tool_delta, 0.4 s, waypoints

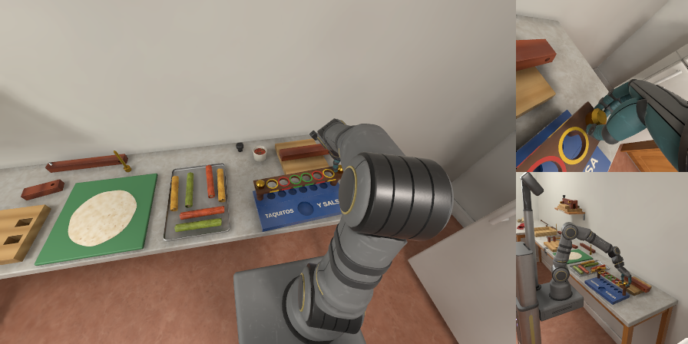R 279 521 454, -2 100 1, 93 1 38, 20, tips 13 24 104, 18 57 105, 3 55 105. Base. Head -10 50. Camera 630, 0 77 64, 100 0 0

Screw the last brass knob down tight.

R499501500497499610485t502513496i499489497m501495498 B500500500 E500500
